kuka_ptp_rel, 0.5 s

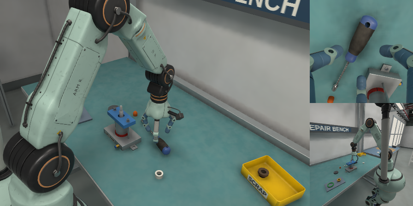R joints -9 21 116 -2 36 -151, 414 65 927, -1 0 -100, -95 31 0, 65, tips 0 -41 146, 35 21 146, -35 20 146. Torso joints 278. Base. Camera -145 -513 1591, 57 61 -55, 74 -67 3

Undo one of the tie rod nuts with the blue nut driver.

PTP_REL {A1 7.37, A2 -3.47, A3 3.61, A4 21.51, A5 -2.23, A6 3.72}
GRIP(65.6)
